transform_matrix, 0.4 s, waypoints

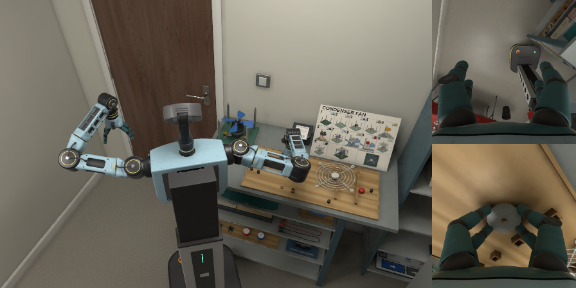R 240 -564 24, 0 0 -100, 21 -98 0, 38, tips 19 -27 131, 19 27 131, -19 27 131, -19 -27 131. L 339 321 314, 0 0 -100, 0 -100 0, 112, tips 19 66 131, 19 -66 131, -19 -66 131, -19 66 131. Base. Camera -1017 34 1457, 72 -11 -69, -18 -98 -4
right matrix: 0.978 0.210 -0.004 0.240 0.210 -0.978 0.001 -0.564 -0.003 -0.002 -1.000 0.024; gripper: 0.038; thumb: 0.019 -0.027 0.131; index: 0.019 0.027 0.131; middle: -0.019 0.027 0.131; ring: -0.019 -0.027 0.131
left matrix: 1.000 0.000 -0.002 0.339 0.000 -1.000 0.001 0.321 -0.002 -0.001 -1.000 0.314; gripper: 0.112; thumb: 0.019 0.066 0.131; index: 0.019 -0.066 0.131; middle: -0.019 -0.066 0.131; ring: -0.019 0.066 0.131
base: 0.000 0.000 0.000

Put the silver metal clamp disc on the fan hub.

right matrix: 0.978 0.210 -0.003 0.239 0.210 -0.978 0.001 -0.564 -0.003 -0.002 -1.000 0.035; gripper: 0.023; thumb: 0.019 -0.011 0.126; index: 0.019 0.003 0.123; middle: -0.019 0.003 0.122; ring: -0.019 -0.004 0.123
left matrix: 1.000 -0.001 0.000 0.339 -0.001 -1.000 0.000 0.322 0.000 0.000 -1.000 0.313
